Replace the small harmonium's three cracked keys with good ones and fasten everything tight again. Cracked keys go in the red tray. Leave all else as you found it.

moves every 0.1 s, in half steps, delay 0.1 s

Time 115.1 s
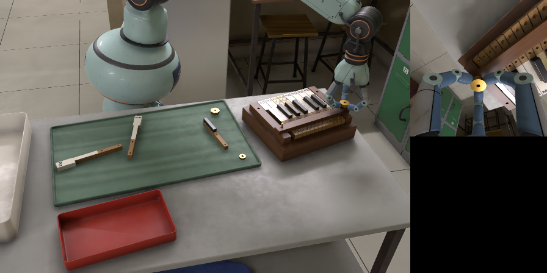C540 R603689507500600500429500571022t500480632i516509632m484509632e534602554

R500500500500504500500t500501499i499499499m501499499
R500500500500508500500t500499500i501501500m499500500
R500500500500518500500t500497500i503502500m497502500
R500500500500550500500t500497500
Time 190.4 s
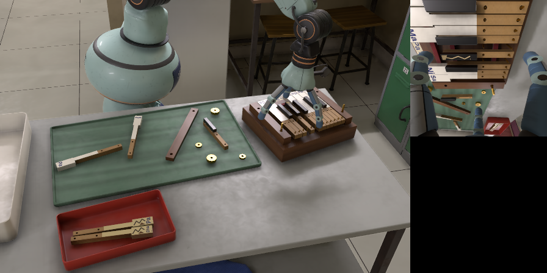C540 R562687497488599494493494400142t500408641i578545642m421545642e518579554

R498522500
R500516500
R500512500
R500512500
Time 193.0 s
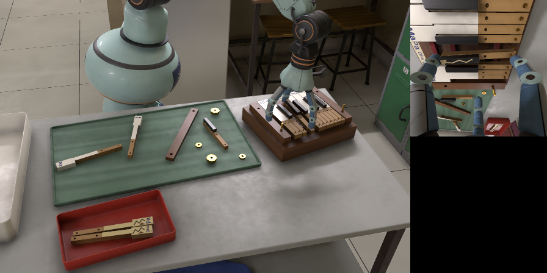C540 R561687497488599494493494400125t500420647i563535650m448530648e517578554

R496478497500502500500i504503497m488507498
Ri502501499
Rt500499500
hold
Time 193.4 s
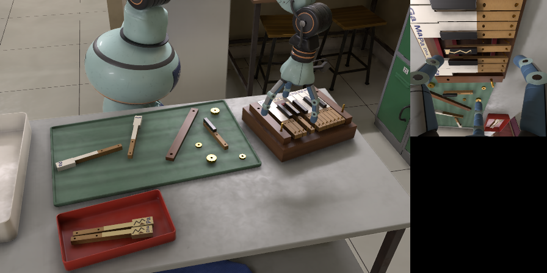C540 R561682496488599494492493401138t500424646i567539647m433539647e516576555

R502502500500500502500t500487496i511506496m489506496
R504506503497500506500t500486495i512507495m488507495
R508510503495498509500i510506495m490506495
R508510503495498509500
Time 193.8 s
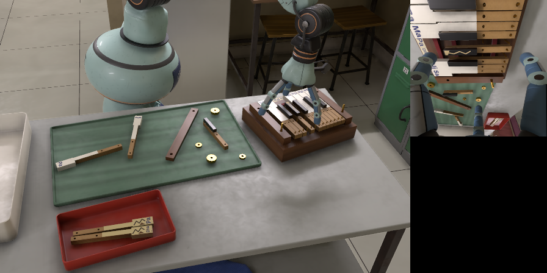C540 R561683496486599493492492401142t500411643i576544643m423544643e517577555

R504508503497500506500
hold
hold
hold
hold
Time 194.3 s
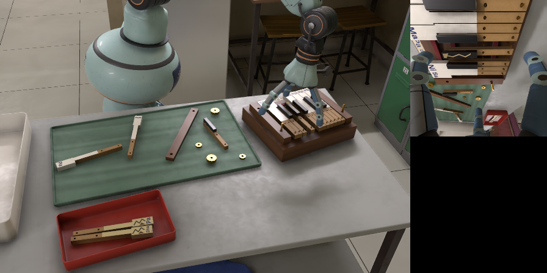C540 R562684497482598491493490401142t500408641i579546641m421546641e519579555

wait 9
R500514500
R500530500
R500530500
R500524500
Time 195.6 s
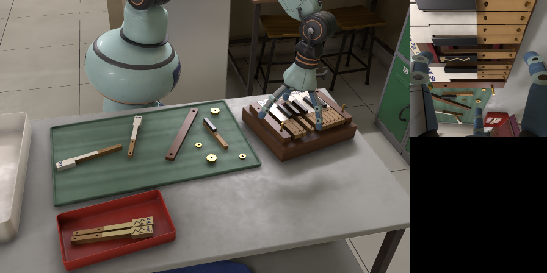C540 R562689497482598491493490401142t500408641i579546641m421546641e520581554

R500520500
R500516500
R500508500
hold
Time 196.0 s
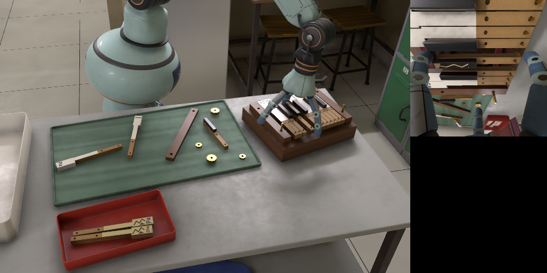C540 R562692497482598491493490401142t500408641i579546641m421546641e521583553

hold
Rt500508505i494497504m507496505
Rt500514505i489494505m512493505
Ri489494504
Rt500500499i499499501m503498501
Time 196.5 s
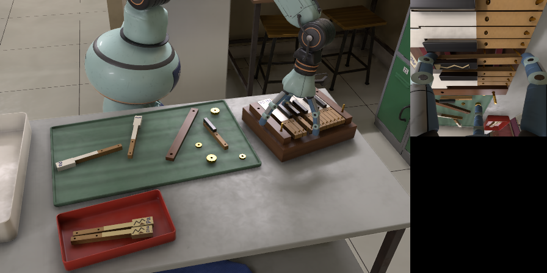C540 R562692497482598491493490401142t500417645i572543644m431540646e521583553

Rt500501501i496496503m503498502
Rt500504502i493494504m505497503
Rt500509504i490492505m509495504
Rt500511505i489492505m509495504
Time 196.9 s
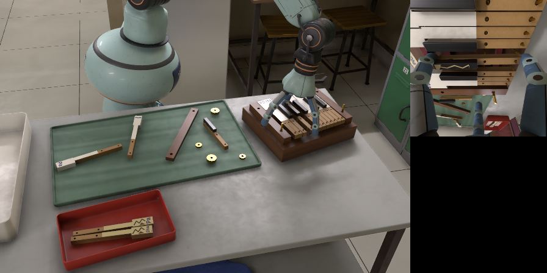C540 R562692497482598491493490401142t500416645i572543645m434538648e521583553

Rt500511505i489491505m507496502
Ri489490505
hold
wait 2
R500500500
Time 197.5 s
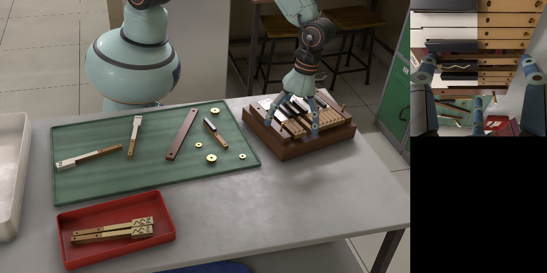C540 R562692497482598491494490401140t500416646i572544645m443533651e521583553

Ri490489505
hold
Ri491487505
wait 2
R500494498
R500486498
R500480498
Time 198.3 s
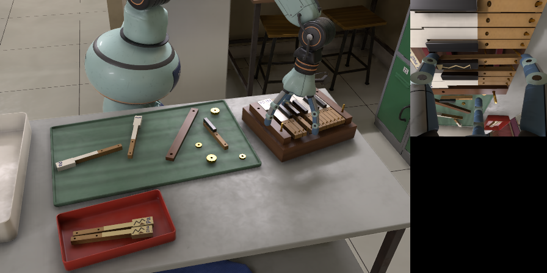C540 R562691497482598491494490401140t500417646i572543645m443533651e521582554

R500478500
R500476498t500506502i494498502m497502499
R501472496t500506502i494499502m498501500
R497468495500502500500t500506502i494499502m500500499
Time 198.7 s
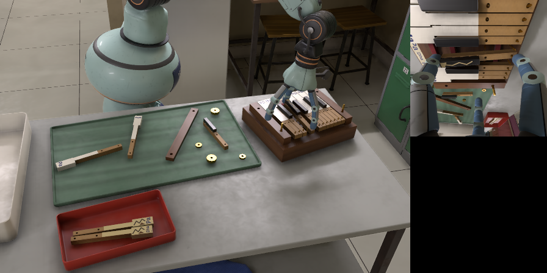C540 R562686497482598491494490401131t500421648i564536649m441534650e519579555

R493472495t500508501i494497501m503498500
R497484495t500507501
R500496500502502500500t500505500i496498500m503498500
R500500500t500494497i509505496m490506496
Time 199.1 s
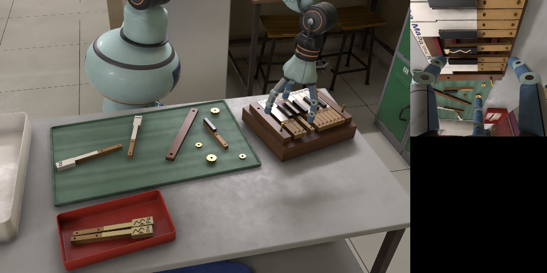C540 R561681496482598491493490401119t500429649i558533651m443533650e518578555

hold
R500502500t500487497i514508496m485509496
R502506500504500503500t500483494i516509493m484509493
R502510500508498503500t500487495
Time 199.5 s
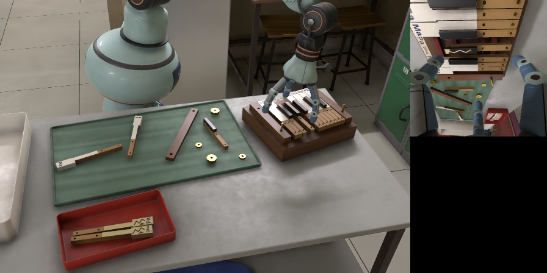C540 R561682496482598492492490401139t500421646i567539647m433539647e518578555

R502512498509498505500t500492496
R502512498509498505500t500497498
Rt500500499
R500502500t500501500
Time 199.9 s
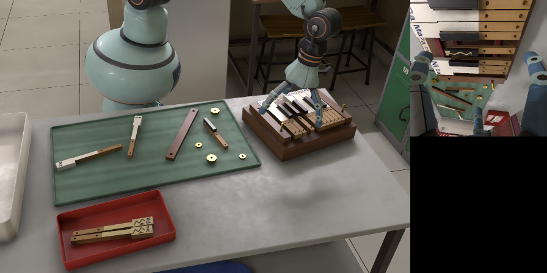C540 R562684496478598499494497400142t500407641i579546641m422545641e520583552

hold
hold
hold
R500514498
R500528498
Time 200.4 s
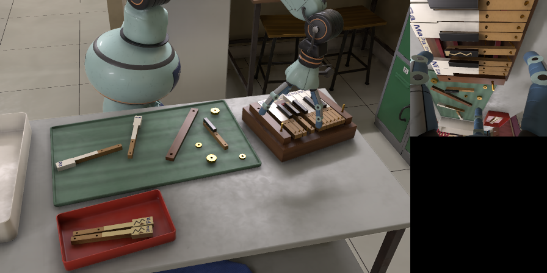C540 R562684496478598499494497400142t500409641i579546641m421545641e520583552

R500530500
R500526500
R500520500
R500514500
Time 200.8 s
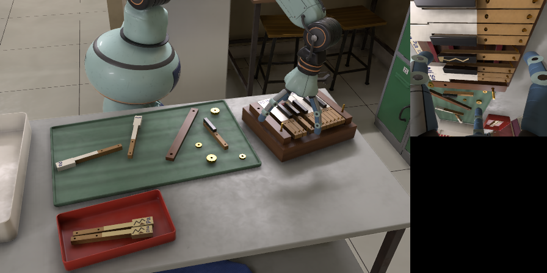C540 R562690496478598499494497400142t500409641i579546641m421545641e521585551

R500508500
hold
hold
hold
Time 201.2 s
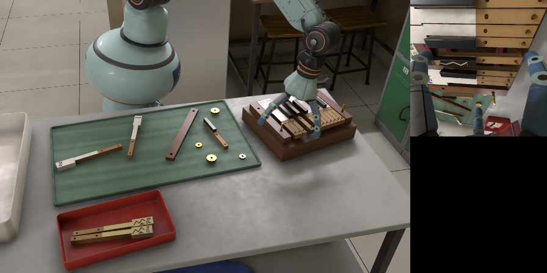C540 R562692496478598499494497400142t500409641i579546641m421545641e522586550

Rt500512505i489494505m509495505
hold
Rt500510504
Rt500494497i504502498m506497502
Rt500497499i491493504m508496503
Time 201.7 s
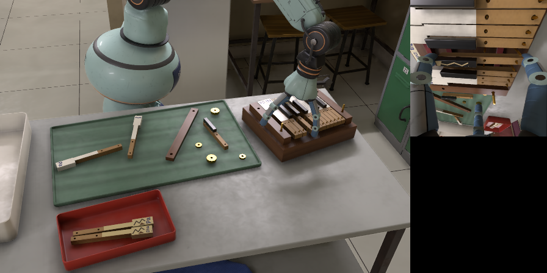C540 R562692496478598499494497400142t500415644i573543644m430540646e522586550

Rt500502501i486490506m511493504
Rt500506503i483490506m511493504
Rt500510504i485491504m510494502
Rt500511504i486490503m508496500
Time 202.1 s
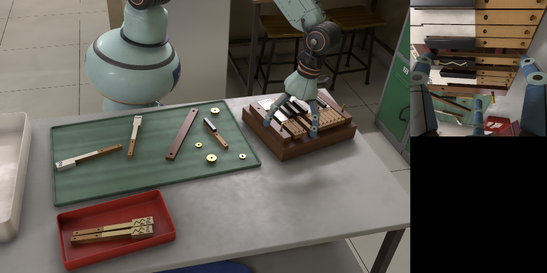C540 R562692496479598498494497400141t500413643i569541646m441534650e522586550

Rt500510504i488489503
Rm502499500
Rt500507503i490489504m498501500
Rt499505502i493490503m495503499
Rt499504502i495492503m493504499
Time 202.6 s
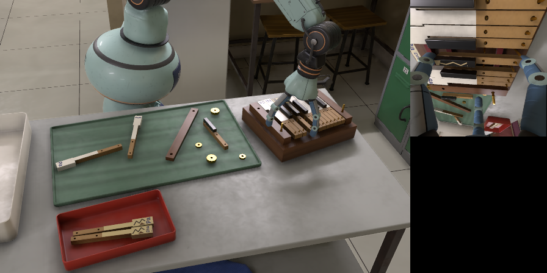C540 R562692496479598499494497400138t500413644i569542645m445532649e522586550

R502500500t499503501i495493502m493504498
Ri495494502
R502498500m497502499
R502496500t500503502m498501500
